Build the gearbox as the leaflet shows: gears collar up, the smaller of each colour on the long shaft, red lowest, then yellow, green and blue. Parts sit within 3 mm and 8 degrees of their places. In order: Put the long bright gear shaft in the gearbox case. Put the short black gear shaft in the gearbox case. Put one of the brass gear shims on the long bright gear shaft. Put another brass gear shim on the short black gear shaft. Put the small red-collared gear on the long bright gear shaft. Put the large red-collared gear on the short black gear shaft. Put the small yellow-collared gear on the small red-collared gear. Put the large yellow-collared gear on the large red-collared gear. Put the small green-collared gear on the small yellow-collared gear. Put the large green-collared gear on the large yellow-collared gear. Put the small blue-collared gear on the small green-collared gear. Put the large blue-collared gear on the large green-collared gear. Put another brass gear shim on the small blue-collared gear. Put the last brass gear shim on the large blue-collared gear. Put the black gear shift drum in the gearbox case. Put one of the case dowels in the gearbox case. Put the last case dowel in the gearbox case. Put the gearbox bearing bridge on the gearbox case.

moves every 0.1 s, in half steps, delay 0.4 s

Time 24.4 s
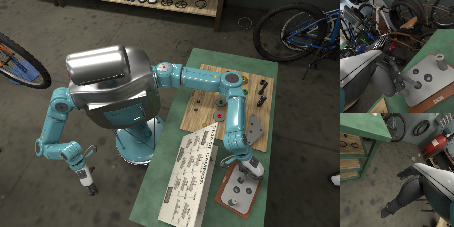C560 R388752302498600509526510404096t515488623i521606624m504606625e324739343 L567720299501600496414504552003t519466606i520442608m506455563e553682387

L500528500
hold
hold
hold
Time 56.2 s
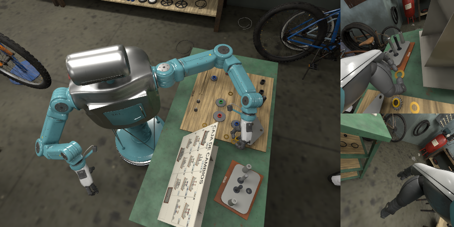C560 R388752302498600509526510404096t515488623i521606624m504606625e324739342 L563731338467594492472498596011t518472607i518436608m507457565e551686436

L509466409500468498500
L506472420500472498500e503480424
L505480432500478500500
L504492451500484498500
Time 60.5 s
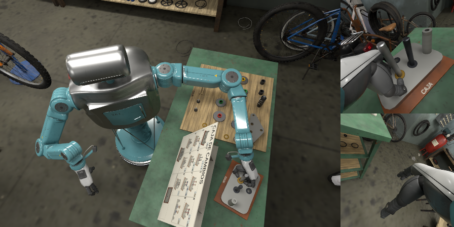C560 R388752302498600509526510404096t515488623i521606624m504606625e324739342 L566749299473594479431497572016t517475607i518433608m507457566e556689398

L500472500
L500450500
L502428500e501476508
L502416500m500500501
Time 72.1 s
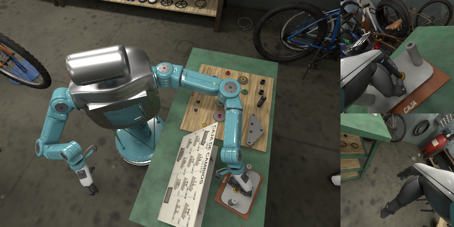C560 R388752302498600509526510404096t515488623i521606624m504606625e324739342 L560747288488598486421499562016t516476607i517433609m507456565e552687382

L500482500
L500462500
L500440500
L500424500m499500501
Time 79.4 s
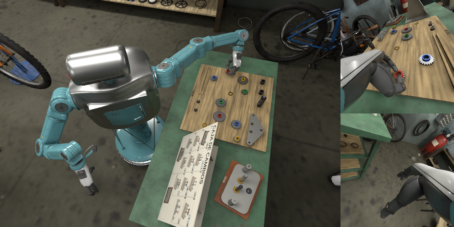C560 R388752302498600509526510404096t515488623i521606624m504606625e324739342 L575750465466594492477500597008t518470607i518438609m506456566e525700468

hold
L500492490500498500500
L499480472
L497470448500494500500
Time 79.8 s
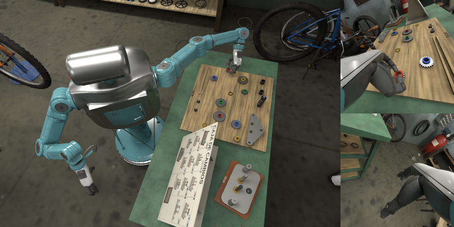C560 R388752302498600509526510404096t515488623i521606624m504606625e324739342 L575747465466594492476500597008t518470607i518438609m506456563e524699468

L497468421500492498500
L497470403500490498500t499491495i501511494m500499500
L498474395498490500500t500489495i502513493
L495478391498490500500t500487493i503514491e490508504
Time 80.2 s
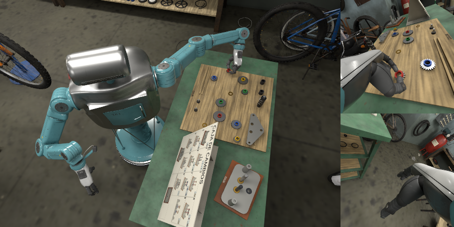C560 R388752303498600509526510404096t515488623i521606624m504606625e324739342 L575745462466594492476500597008t519470607i519438609m506456563e523699470

L495480391498490500500t500485492i503516490e498504500
L495480391498488500500t501483491i502517489
L497480391498488500500t501482490i499518488
L497482391498490500500
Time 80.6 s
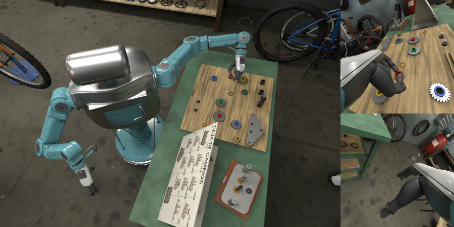C560 R388752302498600509526510404096t515488623i521606624m504606625e324739342 L575739443468594490470499595008t518470607i518438609m506455563e516702473

L499480389498490500500
L497480389498490498500
L497482389498490498500
L497482391498490500500e546488470
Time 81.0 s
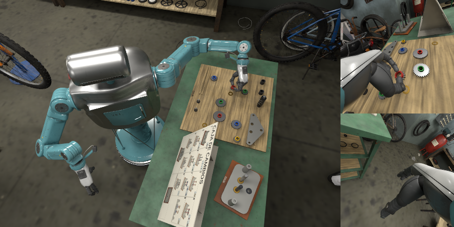C560 R388752303498600509526510404096t515488623i521606624m504606625e324739342 L574734420468594488462499593008t517470607i519438608m506455563e517702472

L497480391500490500500e549486465
L497480391500488498500e552484459
L497482389500488498500
L497480389498490498500t503481488
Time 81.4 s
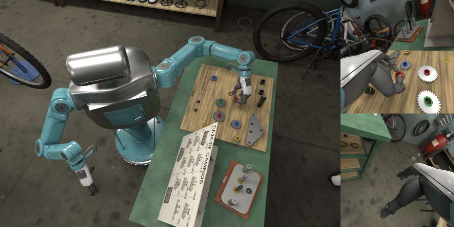C560 R388752303498600509526510404096t515488623i521606624m504606625e324739342 L573730396470594485456500590008t517470608i519439608m506455563e524699468

L497480391498490500500
L498480393498490500500
L498482393500490498500e550480426
L497480391500490498500e547482419
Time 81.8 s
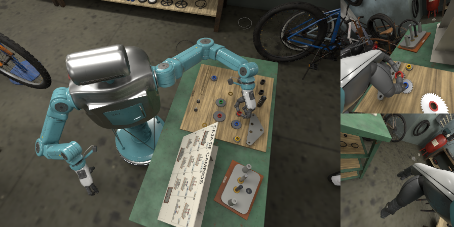C560 R388752302498600509526510404096t515488623i521606624m504606625e324739343 L572726373471594483449500586008t517470608i519439608m506455563e535696460

L497480391500490498500
L497482391500488498500
L497482391498488498500
L498482393498490500500
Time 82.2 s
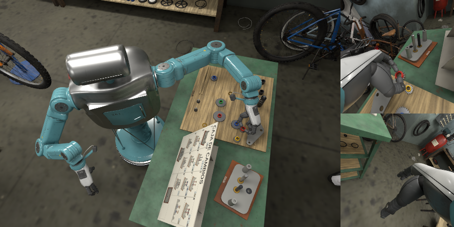C560 R388752303498600509526510404096t515488623i521606624m504606625e324739343 L572722349472594481443500582008t518470608i519439608m506455563e546690445

L498484395500490500500
L497486403500492498500
L498492417500492498500
L499498437500494498500
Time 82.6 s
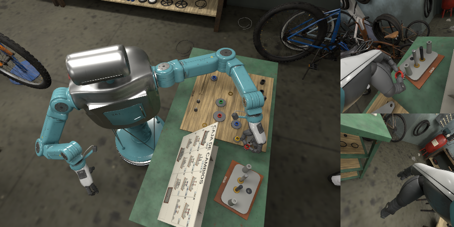C560 R388752302498600509526510404096t515488623i521606624m504606625e324739343 L571718326474594479437500578008t518470608i519439608m506455563e554685426

L500504455500496498500e497490460
L500506474
L500502490498498500500
hold
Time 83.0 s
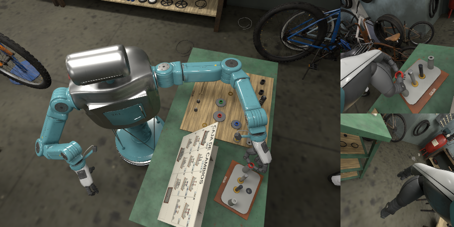C560 R388752302498600509526510404096t515488623i521606624m504606625e324739343 L570715305475594478432500574008t518470608i519439608m506455563e556681406

hold
hold
L492504499506500497500
L484510499510500496500
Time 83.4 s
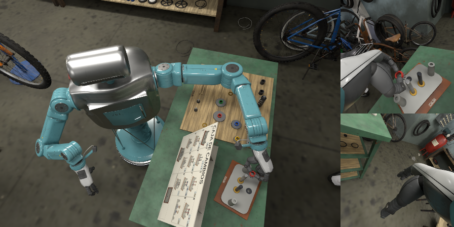C560 R388752302498600509526510404096t515488623i521606624m504606625e324739342 L570716298476594477431500572008t518470608i519439608m506455563e556680399

L479516497510500496500
L484522499508500499500
L490522500506500499500
L496518501
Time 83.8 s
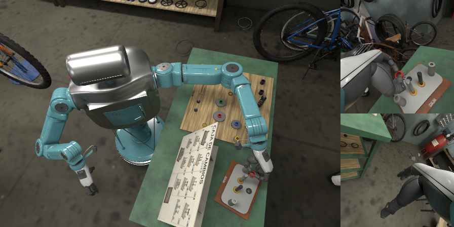C560 R388752303498600509526510404096t515488623i521606624m504606625e324739342 L570716299477595478431500572008t518470608i519439608m506455563e556680399

L500510500
hold
hold
hold
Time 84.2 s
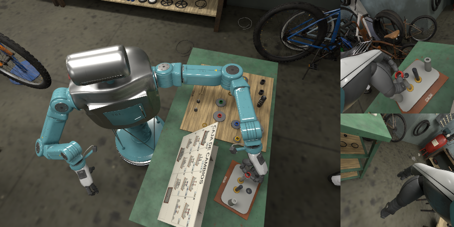C560 R388752302498600509526510404096t515488623i521606624m504606625e324739342 L566720298478596483431497572008t518470608i519439608m506455563e555680397

L500514502
L500530502
L500544500
L500550500
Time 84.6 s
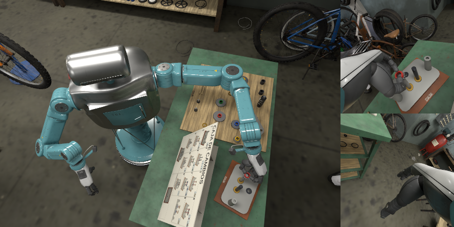C560 R388752302498600509526510404096t515488623i521606624m504606625e324739342 L566722298478596484431497572008t518470608i519439608m506455563e555680397

L500558500
L500564500
L500560500
L498552502t503481488i502518490
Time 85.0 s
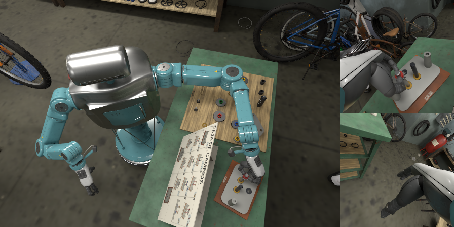C560 R388752302498600509526510404096t515488623i521606624m504606625e324739342 L567729299478596484431497572008t518470608i519439608m506455563e556682397

L500538502e499502496
L500526500
L500512500
hold
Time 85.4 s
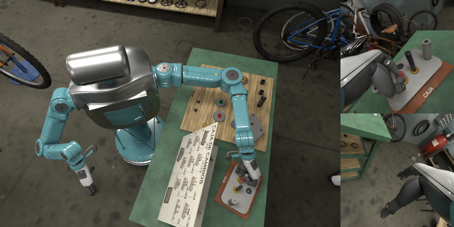C560 R388752302498600509526510404096t515488623i521606624m504606625e324739342 L566741299478596484431497572008t518470608i519439608m506455563e556686397

hold
Lt502484492i502515491
Lt501494497i501506497
Lt500501500i501500500
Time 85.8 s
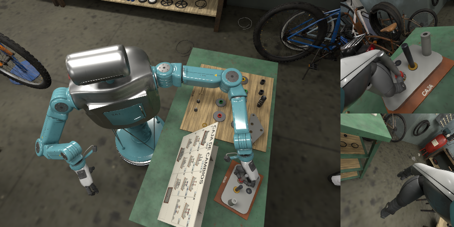C560 R388752303498600509526510404096t515488623i521606624m504606625e324739342 L566746299479596483431497572008t519470608i518438609m506455563e555686396

Li501498501
Lt500502500i500497501
Lt500503500i500497500
Lt499506500i499494499m500500501
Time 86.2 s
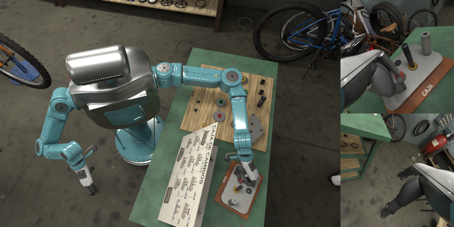C560 R388752303498600509526510404096t515488623i521606624m504606625e324739343 L566746299479596483431497572008t519470608i518439608m506455563e555686396

Lt499503499m500501505
Lt499501499i499497499m500502507
Lt499499499m500502508
Lm500500506
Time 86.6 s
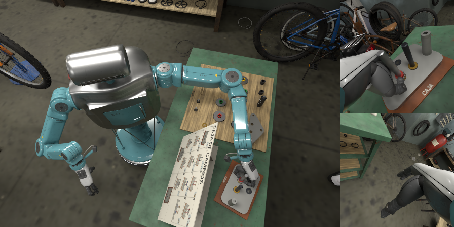C560 R388752302498600509526510404096t515488623i521606624m504606625e324739342 L566746299479596484431497572013t519473608i518436609m506455563e555686396

Lm500500504
L500498500
L500484500
L500464500m500500501
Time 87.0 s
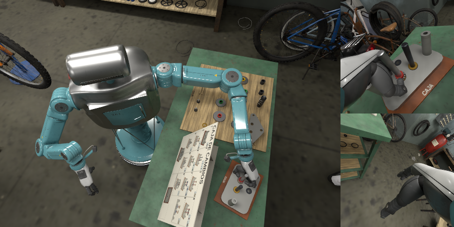C560 R388752302498600509526510404096t515488623i521606624m504606625e324739342 L566746299479596484431497572016t518475607i517432608m506457571e555686396

L500440500
L500424500
L500414498
L501416504500502500500t500501500i500499500
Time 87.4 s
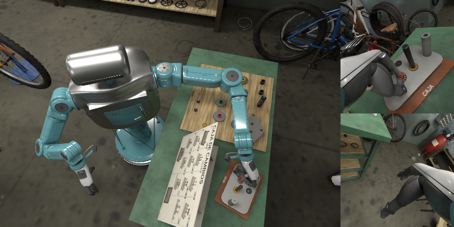C560 R388752302498600509526510404096t515488623i521606624m504606625e324739342 L566744299479596483431497572015t517475606i517432608m506457574e555686397

L504442538502512500500
L511472577502522498500
L515498601501528496500
L514514607503532495500
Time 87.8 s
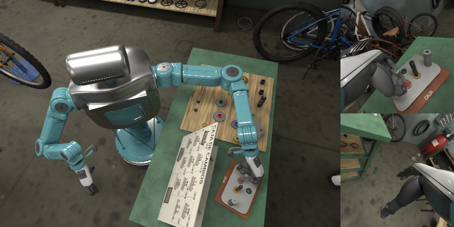C560 R388752302498600509526510404096t515488623i521606624m504606625e324739342 L567727299479596483431497572015t517475606i517432608m506457574e556683398

L512522607503532495500
L509526610502532498500
L503526611502532498500e477516591
L496526608501532496500e473522588
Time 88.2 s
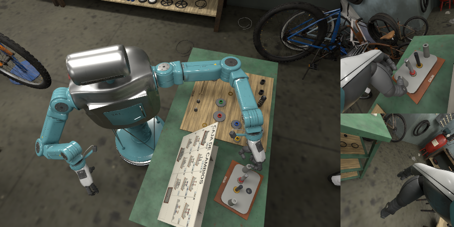C560 R388752303498600509526510404096t515488623i521606624m504606625e324739343 L569722315479597488443498582017t517475606i517431608m506457574e556683411

L486526606501532496500e466524583
L478526607501532496500e459522580
L470526607502532498500e454520577
L465526603502532498500e448520576
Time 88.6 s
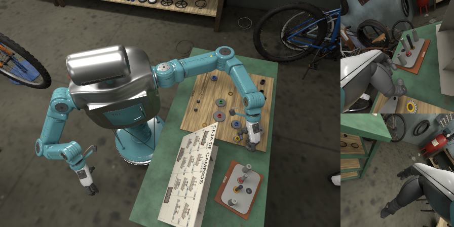C560 R388752303498600509526510404096t515488623i521606624m504606625e324739342 L570728339480598494464499593017t517475606i517431608m506457574e553686431

L460526600501532496500e445524568
L458528597501530496500
L463528581500526498500
L471524568500522498500
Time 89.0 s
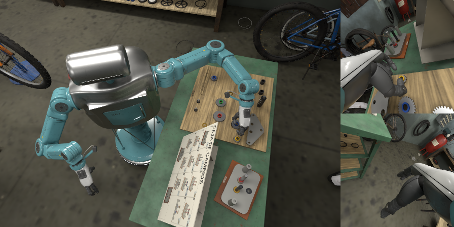C560 R388752302498600509526510404096t515488623i521606624m504606625e324739343 L565733362483598498486499599017t517475606i517431608m506457574e544691449

L478524550500516500500
L485522533502512500500
L494514515
hold
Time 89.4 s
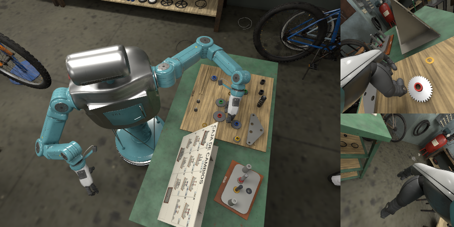C560 R388752302498600509526510404096t515488623i521606624m504606625e324739342 L557738381486599501507500600017t517475606i517431608m506457574e532695463

hold
L500500500
L498502500
L494514501
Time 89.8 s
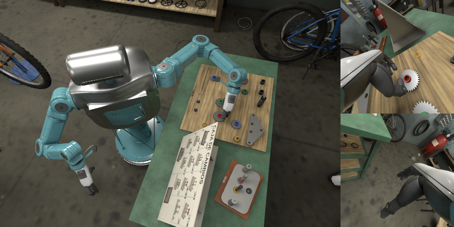C560 R388752302498600509526510404096t515488623i521606624m504606625e324739342 L555742387487599502514500599017t517475606i517431608m506457574e527697467

L490530502e492512503
L490540502
L494542501
L498534500
L498524500
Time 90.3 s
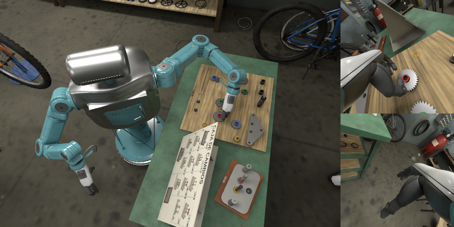C560 R388752302498600509526510404096t515488623i521606624m504606625e324739343 L554744387487599502514499599017t517475606i517431608m506457574e527697467

L498514500
hold
hold
Lt500498500i500502500
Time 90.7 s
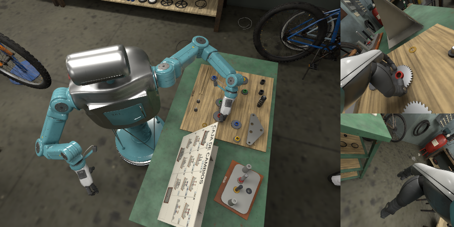C560 R388752302498600509526510404096t515488623i521606624m504606625e324739342 L553752387487599502514500599017t517475606i517431608m506457574e526699467

Lt500495500i500505500
hold
Li500505500
Lt500503500i501505500
Lt500502500i500501500
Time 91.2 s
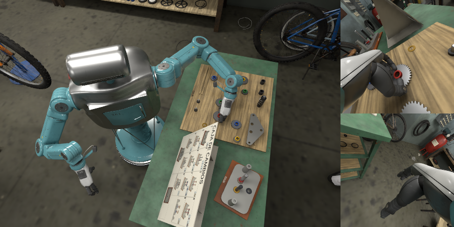C560 R388752302498600509526510404096t515488623i521606624m504606625e324739342 L553753387487599502514500599015t517475606i517432608m506457574e525699468

Lt500495498i501506497m500500498
Lt501487494i502511493m500500497
Lt502482492i504516490m500500497
L500496500m500500497
L500490500t502481491i504518490m500500497
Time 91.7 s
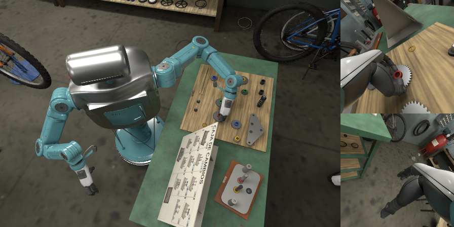C560 R388752302498600509526510404096t515488623i521606624m504606625e324739342 L553753387487599502514500599012t517474607i518437608m506457574e525699468

L500484500m500500497
L500480500m500500497
L500476500m500500497
L500474500
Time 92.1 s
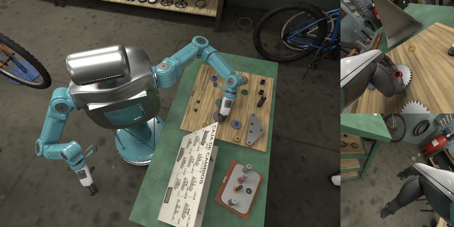C560 R388752302498600509526510404096t515488623i521606624m504606625e324739342 L553753387487599502514499599009t518471606i518438607m507457570e525699468

L500482500m500500497
hold
hold
L503476491500496502500m500499498e504504497
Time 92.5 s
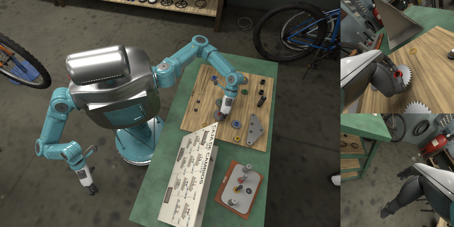C560 R388752302498600509526510404096t515488623i521606624m504606625e324739342 L553749387487599502514500599008t518470607i518437608m507457567e525698468

L507452481500490502500
L517440458500482500500
L526440437500474500500
L532446417500470500500
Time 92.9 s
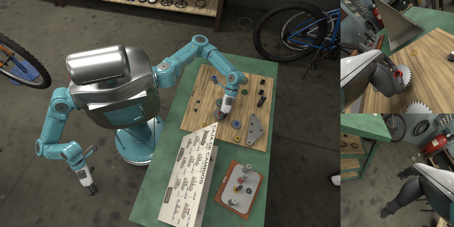C560 R388752302498600509526510404096t515488623i521606624m504606625e324739342 L553747387486599502513499599008t518470607i518437608m507456564e525697468

L535456407500470500500e561478441
L536464400500470500500e560480435
L533468399498470500500e556480427
L529470400498470498500e552480422
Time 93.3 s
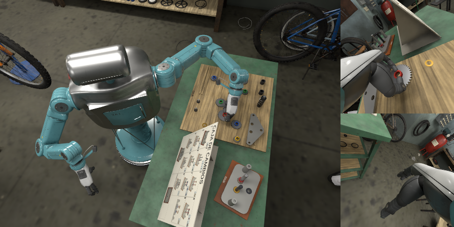C560 R388752302498600509526510404096t515488623i521606624m504606625e324739342 L557735377486599500498499600009t518470607i518437608m507456563e531694464

L527470398500468498500e547482419
L520470395500468498500
L514470394498468498500
L508470393498470498500
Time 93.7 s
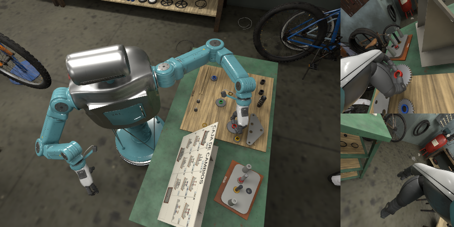C560 R388752303497600509526510404096t515488623i521606624m504606625e324739343 L564727355485599497476499597009t518470607i518437608m507456563e544689450

L502470394500470498500
L496470393500468498500
L490472394500468500500
L488472396500470498500e499476389
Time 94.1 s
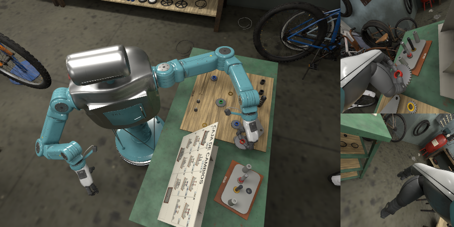C560 R388752302498600509526510404096t515488623i521606624m504606625e324739342 L568721333486599494455499589009t518470607i518437608m507456563e553685431

L487474401500472498500
L489478413498474498500
L491486426500478498500
L495496448500484498500
